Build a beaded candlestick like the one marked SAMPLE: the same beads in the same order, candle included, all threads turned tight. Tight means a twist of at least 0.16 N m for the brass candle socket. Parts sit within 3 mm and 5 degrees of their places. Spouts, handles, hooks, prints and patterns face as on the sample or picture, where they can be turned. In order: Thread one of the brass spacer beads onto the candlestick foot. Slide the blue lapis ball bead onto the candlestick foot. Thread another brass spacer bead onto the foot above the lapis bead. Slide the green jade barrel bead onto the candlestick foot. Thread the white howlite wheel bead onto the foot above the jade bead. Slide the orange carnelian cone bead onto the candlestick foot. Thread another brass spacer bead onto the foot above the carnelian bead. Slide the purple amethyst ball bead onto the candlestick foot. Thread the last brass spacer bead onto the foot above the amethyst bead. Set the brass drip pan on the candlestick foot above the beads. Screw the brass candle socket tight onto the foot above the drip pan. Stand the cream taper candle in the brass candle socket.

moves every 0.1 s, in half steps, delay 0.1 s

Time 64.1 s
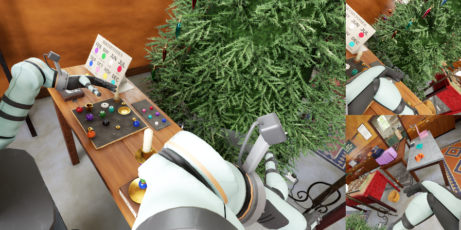C540 R558559284566530569557540429081t513490603i518589604m503590605e496510208 L465593380593518468475467409081t513510603i518411604m503411605e382631335

B506472493
B504481496
B502490498
hold
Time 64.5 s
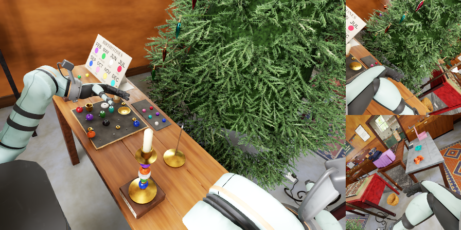C540 R565559276566530569556540428081t513490603i518589604m503590605e502510201 L474593373593518467474467409081t513510603i518411604m503411605e390631330

hold
hold
hold
hold
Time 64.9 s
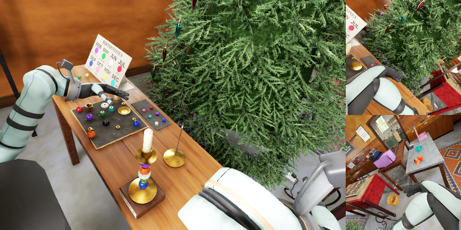C540 R564559278567530568557540428081t513490603i518589604m503590605e502511201 L473593374593518467474467409081t513510603i518411604m503411605e390631330

L495502502502502501500e486502513
L485510511505502504500e465504531
L469520522509506508500e434504554
L456532531513508510500e403496576
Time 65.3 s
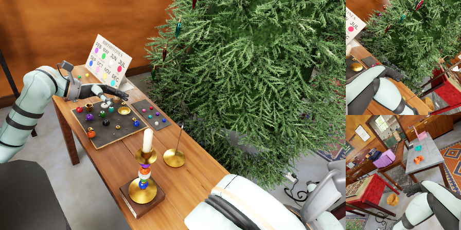C540 R565559277567530569556540428081t513490603i518589604m503590605e502510201 L470596376591522466473470409081t513510603i518411604m503411605e382632336

L444544539516510513500e376482587
L438550543519512517500e381470567
L436550544521514518500e399466540
L436552544523514518500e414466524
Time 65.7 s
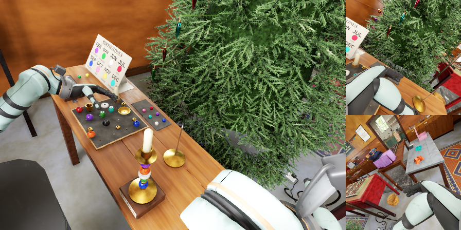C540 R564559277567530568557540428081t513490603i518589604m503590605e502511201 L457607385584537462468479408081t513510603i518411604m503411605e358627350

L437554545523514518500e423466517
L437552545521514518500e431464514
L437552545521514518500e439462511
L437554545523512518500e449466509
